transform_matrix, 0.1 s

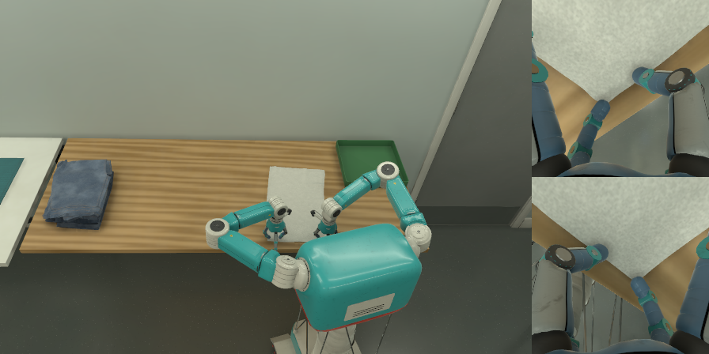R 314 -26 23, 0 -1 -100, -28 -96 1, 35, tips 0 -24 123, 95 0 109, 0 24 123, -95 0 110. L 382 197 27, 0 0 -100, -28 -96 0, 35, tips 0 24 123, 93 0 111, 0 -24 123, -96 0 108. Base. Camera -747 661 1643, 66 -24 -71, -30 -95 4
right matrix: 0.960 -0.280 -0.003 0.314 -0.280 -0.960 -0.012 -0.026 0.000 0.012 -1.000 0.023; gripper: 0.035; thumb: 0.000 -0.024 0.123; index: 0.095 0.000 0.109; middle: 0.000 0.024 0.123; ring: -0.095 0.000 0.110
left matrix: 0.961 -0.277 -0.001 0.382 -0.277 -0.961 0.004 0.197 -0.002 -0.003 -1.000 0.027; gripper: 0.035; thumb: 0.000 0.024 0.123; index: 0.093 0.000 0.111; middle: 0.000 -0.024 0.123; ring: -0.096 0.000 0.108
base: 0.000 0.000 0.000

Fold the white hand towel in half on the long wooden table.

right matrix: 0.959 -0.282 -0.003 0.313 -0.282 -0.959 -0.011 -0.027 0.000 0.011 -1.000 0.022; gripper: 0.036; index: 0.097 0.000 0.108; middle: 0.000 0.025 0.123; ring: -0.097 0.000 0.108
left matrix: 0.961 -0.277 0.000 0.383 -0.277 -0.961 0.003 0.196 -0.001 -0.003 -1.000 0.026; index: 0.096 0.000 0.109
